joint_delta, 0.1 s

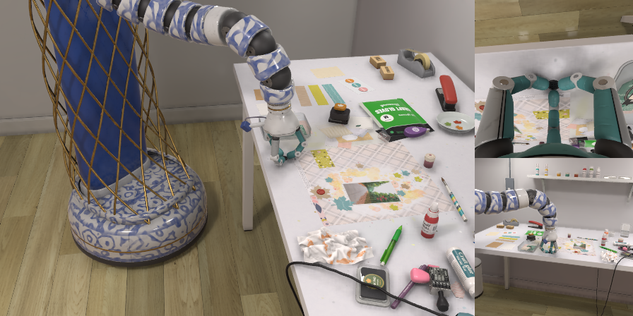R joints 31 11 -25 15 -36 -32 -107, 807 -150 751, 10 8 -99, -19 98 6, 15, tips 0 -17 132, 14 8 131, -12 7 132. Torso joints 630. Camera 1429 -1158 1547, -51 66 -56, 79 61 0

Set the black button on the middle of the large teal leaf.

R477495496519477492528496t500500500i498499499m503499498
